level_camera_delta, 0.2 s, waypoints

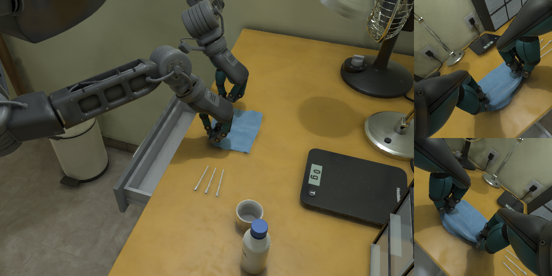R 16 626 646, -6 100 6, 99 7 -12, 0, tips 15 38 125, 22 50 126, 4 49 126, -13 47 122. L 54 624 761, -8 100 -1, -89 -7 45, 0, tips 13 -38 125, 22 -49 125, 5 -46 125, -12 -47 122. Base. Camera 1561, 0 71 70, 100 0 0

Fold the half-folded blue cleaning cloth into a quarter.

R505510499497499498500t501514495i499491496m501496498r500500500 L505510498500501497500t502484495i498508497m500501499r500500500 B500500500
